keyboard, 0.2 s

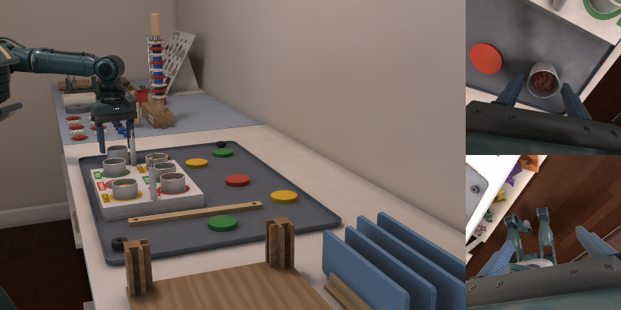R -419 152 698, 0 100 0, -27 0 -96, 110. L -317 389 1408, 0 100 0, -87 0 -49, 66. Base. Camera 448, -1 29 96, 100 2 0

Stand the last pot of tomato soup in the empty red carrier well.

L> f8 s1 i1
